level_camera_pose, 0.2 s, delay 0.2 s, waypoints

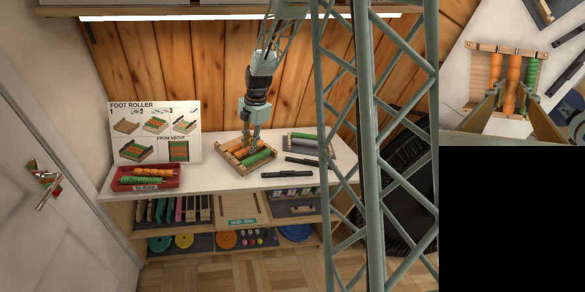R 145 594 704, 0 100 0, 56 0 -83, 34. Base. Head -5 40. Camera 665, 0 64 77, 100 0 0
R536648426500600500556500417034 B500500500 E500500

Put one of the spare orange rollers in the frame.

R536651426500600499555499417000 E499500
